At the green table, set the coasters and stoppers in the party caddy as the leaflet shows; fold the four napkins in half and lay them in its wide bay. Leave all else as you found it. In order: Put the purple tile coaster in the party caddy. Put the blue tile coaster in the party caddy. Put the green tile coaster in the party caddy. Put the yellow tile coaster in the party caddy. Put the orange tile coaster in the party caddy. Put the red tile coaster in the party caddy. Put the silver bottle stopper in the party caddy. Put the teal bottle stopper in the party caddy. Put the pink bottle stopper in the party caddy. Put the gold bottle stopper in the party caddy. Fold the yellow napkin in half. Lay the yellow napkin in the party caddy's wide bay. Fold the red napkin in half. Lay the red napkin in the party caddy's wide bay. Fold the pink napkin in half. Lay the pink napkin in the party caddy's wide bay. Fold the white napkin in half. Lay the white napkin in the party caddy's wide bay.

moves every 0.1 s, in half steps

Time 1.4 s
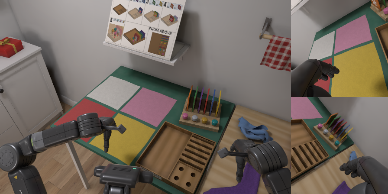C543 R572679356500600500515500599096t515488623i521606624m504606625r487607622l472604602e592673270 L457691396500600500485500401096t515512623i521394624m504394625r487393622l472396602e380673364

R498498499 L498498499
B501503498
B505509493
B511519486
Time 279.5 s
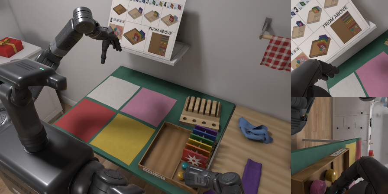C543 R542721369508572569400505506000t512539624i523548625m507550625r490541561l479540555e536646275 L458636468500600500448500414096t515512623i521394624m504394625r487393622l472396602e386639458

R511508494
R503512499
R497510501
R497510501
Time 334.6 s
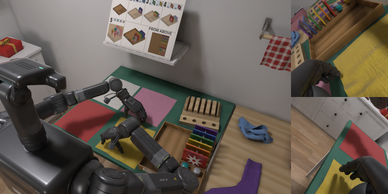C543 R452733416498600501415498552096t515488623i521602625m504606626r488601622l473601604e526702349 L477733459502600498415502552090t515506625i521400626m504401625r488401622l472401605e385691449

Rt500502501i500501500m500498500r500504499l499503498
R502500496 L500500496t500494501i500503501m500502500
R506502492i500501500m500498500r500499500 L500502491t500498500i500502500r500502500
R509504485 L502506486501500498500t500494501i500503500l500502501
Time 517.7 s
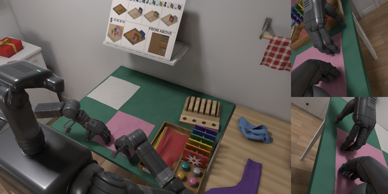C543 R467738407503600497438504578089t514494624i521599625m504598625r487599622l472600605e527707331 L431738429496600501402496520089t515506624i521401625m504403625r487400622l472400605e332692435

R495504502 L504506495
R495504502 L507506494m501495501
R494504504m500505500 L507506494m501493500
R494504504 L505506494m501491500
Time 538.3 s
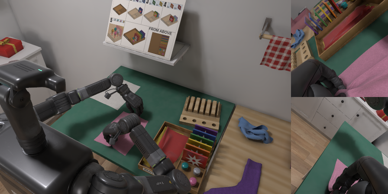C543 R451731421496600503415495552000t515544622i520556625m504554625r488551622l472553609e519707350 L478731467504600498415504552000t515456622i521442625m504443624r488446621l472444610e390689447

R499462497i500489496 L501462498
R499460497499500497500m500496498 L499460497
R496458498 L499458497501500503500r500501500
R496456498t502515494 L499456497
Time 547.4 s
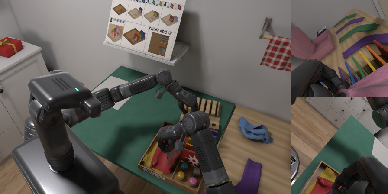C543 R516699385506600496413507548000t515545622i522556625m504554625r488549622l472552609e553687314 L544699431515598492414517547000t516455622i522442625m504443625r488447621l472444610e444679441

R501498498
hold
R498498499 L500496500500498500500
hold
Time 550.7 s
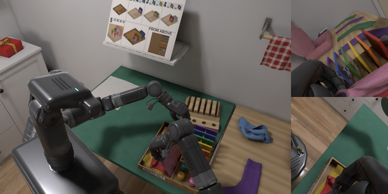C543 R509715385516598491414519547000t515545622i522556625m504554625r488549622l472552609e549693315 L536715432523596488415526545000t516455622i522442625m504443625r488447621l472444610e432692440

R483512508500500496500 L483512508499500497500
R484514506497500496500 L483514508499500497500
R484512506497500496500 L483512508499500497500
R484512506 L483512508499500497500
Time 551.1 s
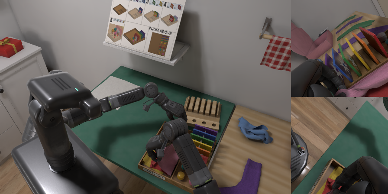C543 R506718387519598489414522546000t515545622i522556625m504554625r488549622l472552609e548694318 L533718434525596487415528545000t516455622i522442625m504443625r488447621l472444610e428694440

R484512506499500497500 L483512508499500497500
R484512506499500497500 L483512508499500497500
R486512507 L486512507
R487512505499500497500 L487512505499500497500
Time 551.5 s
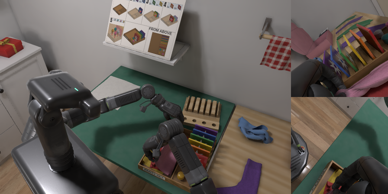C543 R503721389520597488414523546000t515545622i522556625m504554625r488549622l472552609e546695320 L530721436527595486416530545000t516455622i522442625m504443625r488447621l472444610e424696440

R489512504 L487510505
R489512504 L487510505498500499500e486502502
R488512503501500498500 L487510505498500499500e488500503
R488512503499500497500 L487512505499500497500
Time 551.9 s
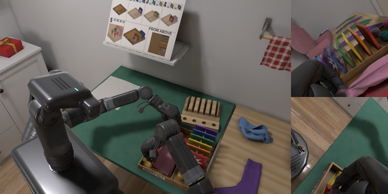C543 R501724390522597488415525546000t515545622i522556625m504554625r488549622l472552609e545696322 L527724437528595485416531545000t516455622i522442625m504443625r488447621l472444610e421697440

R488510503499500497500 L487510505
R488510503 L489510506
R488512503499500497500 L489510506499500497500
R489512504 L487510505
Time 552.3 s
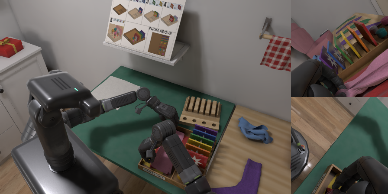C543 R499727391524596487415527546000t515545622i522556625m504554625r488549622l472552609e543697324 L525726438530594484417533544000t516455622i522442625m504443625r488447621l472444610e419698440

R489510504 L487508505
R490508502 L489506504
R493506501501500498500 L493506501
R496502500 L496504500498500499500
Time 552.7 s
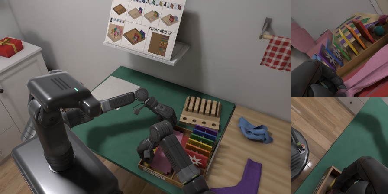C543 R497728392524596487415528546000t515545622i522556625m504554625r488549622l472552609e542698325 L523728439530594484417534544000t516455622i522442625m504443625r488447621l472444610e416699440

hold
hold
R499498497
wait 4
L501496498
hold
hold
hold
R498500499 L499498497
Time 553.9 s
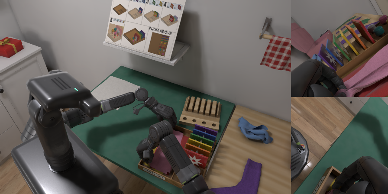C543 R497728392524596487415528546000t515545622i522556625m504554625r488549622l472552609e542698325 L523728439530594483417534544000t516455622i522442625m504443625r488447621l472444610e416699439

L496500498
R496502498 L493502501
R496502500 L492502503t502487495
Rt502510496i499491497m501497498r500502500l500502500 L493502501t501489496i499510497
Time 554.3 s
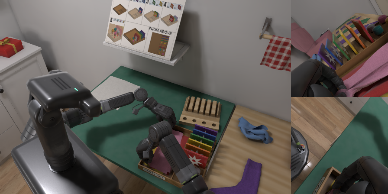C543 R496729392524596487415528546000t515545622i522556625m504554625r488549622l472552609e541698325 L522729440530594484417534544000t516455622i522442625m504443625r488447621l472444610e416700439

R496498498t501499500i499497499m501501500r500506500l500506500 L496500500t501490496i499509497m500502499
R499498497t500491502i499503500m500505500r500508500l499508500 Lt501495498i499507498m500501499r500498500l500499500
Rt500490502r500508500l500506500 L498498499t500503500i499503499m500499500r500496500l500496500
Rt500490502i500504500m500504500l500505500 Lt500509502i499500500m500498501r500494500l500495500
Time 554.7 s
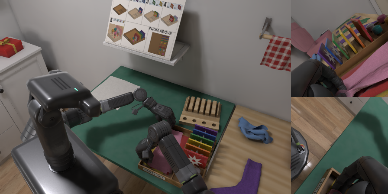C543 R496729392524596487415528546005t515538624i521557625m504558625r488557622l472559609e541698326 L521729440530594484417534544000t515456622i521442625m504443624r488445621l472443610e415700439

Rt500495500r500503500 Lt500511502i500498500r500495500l500495500
Rt500497500i500503500m500503500r500503500l500504500 Lt500510502i500495501m500497501r500495500l500495500
Rm500502500 Lt500505501i500497500
Ri500501500 Lt500502500
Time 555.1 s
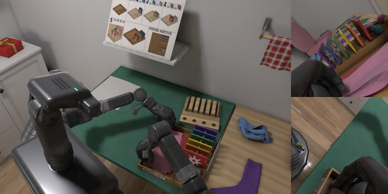C543 R496729392524596487415528546014t515533624i521561625m504561625r488561622l472564609e541698326 L521729440530594483417534544013t515468625i521439625m504439626r488439621l472436610e415700439

Rt500497500i500503500m500503500r500503500l500503500 Lt500501500i500499500m500498500r500498500l500499500
Rr500503500 Lt500503500i500497500m500497500r500497500l500497500
L499496497
hold
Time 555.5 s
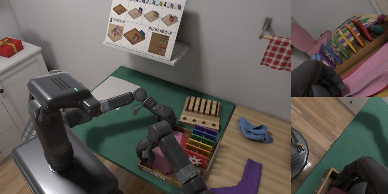C543 R496729392524596487415528546019t515530624i521564625m504564625r488564622l472566609e541698326 L521729440530594483417534544018t515470625i521437625m504437626r488436621l472434610e415700439

Rt500497500i500503500m500503500r500503500l501503500 Li500498500m500498500r500499500l500499500
R498496499 L498496499t500502500i500497500m500497500r500497500l500498500
R498494499 Li500498500m500498500r500498500
R496490500t500497500i500503500m500503500r500503500l500503500 L496490500t500505500i500496500m500496500r500496500l500496500
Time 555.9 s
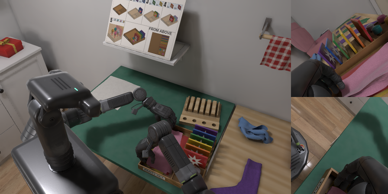C543 R496729393524596487415528546025t515527624i521567625m504567625r488567622l473569609e541698326 L521729440530594483417534544023t515472625i521434625m504434626r488433621l472432610e415700439

R493488501 L493486501t500502500i500499500m500499500r500499500l500498500
R490484502t500495500i500504500m500504500r500504500l500505500 L492484503t500505500i500495500m500495500r500495500l500495500
R490484502t500497500i500502500m500502500r500502500l500503500 L492486503t500502500i500499500m500498500r500498500l500498500
R489482504t500495500i500505500m500505500r500505500l500505500 L489482504t500506500i500494500m500494500r500494500l500494500
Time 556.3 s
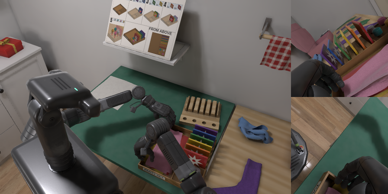C543 R494726393524596487415528546032t515523624i521570625m504571625r487571622l473573609e541697328 L519726441530594483417534544031t515476625i521430625m504430626r488429621l472428610e413699440

R487482505t500498500i500502500m500502500r500502500l500502500 L488480503502500501500t500502500i500499500m500499500r500499500l501499500
R486480507499500502500t500495500i500505500m500505500r500505500l500505500 L487478505t500506500i500494500m500494500r500494500l501494500
R484478506501500503500t501497500i500502500m500502500r500502500l500502500 L484478506501500503500t500501500i500499500m500499500r500499500l500499500
R481476509503500504500t501494500i500506500m500506500r500506500l500505500 L481476509503500504500t500506500i500494500m500494500r500494500l500494500
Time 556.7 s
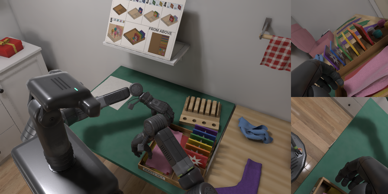C543 R491722395523596487415526546041t515519624i521575625m504575625r487575622l473578609e540696331 L516722443529594484417533544040t515480625i521426625m504425626r488425621l472423610e411697442

R478474509503500504500t500498500i500502500m500502500r500502500l500502500 L479474508503500504500t500501500i500499500m500499500r500499500l500499499
R478472509502500505500t500494500i500506500m500505500r500506500l500505500 L481472509503500504500t500507500i500494500m500494500r500494500l500494499
R479474508502500505500t500498500i500502500m500502500r500502500l500502500e499484517 L481472509502500505500t500501500i500499500m500499500r500499500l500499500
R481474509503500504500t500494500i500505500m500505500r500506500l500505500e500482518 L481472509502502505500t500506500i500494500m500494500r500494500l500496500
